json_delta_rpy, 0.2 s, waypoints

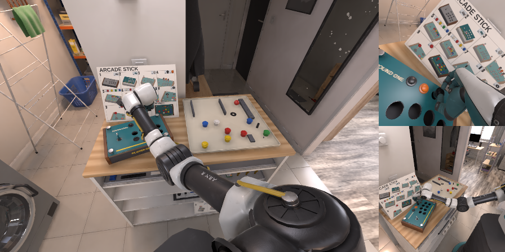R 695 -262 86, 0 0 -100, 96 -26 0, 6, tips 18 32 107, 18 60 108, 7 45 63, -11 42 56, -22 42 51. Base. Head -38 42. Camera 72 -54 611, 57 -46 -69, -61 -79 2

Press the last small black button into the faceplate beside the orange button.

{"arm": {"position": {"x": -0.6, "y": -0.1, "z": -15.0}, "rotation": {"roll": 0.0, "pitch": -0.1, "yaw": 0.0}, "grip": 0.00, "thumb": {"thumb_x": 0.0, "thumb_y": 3.7, "thumb_z": -2.5}, "index": {"index_x": 0.8, "index_y": -4.9, "index_z": -2.8}, "middle": {"middle_x": 0.0, "middle_y": 0.0, "middle_z": -0.1}, "ring": {"ring_x": -0.2, "ring_y": 0.2, "ring_z": -0.1}, "little": {"little_x": 0.4, "little_y": 0.0, "little_z": -0.1}}, "base": {"forward": 0.2, "left": 0.2, "turn_left": -0.1}}
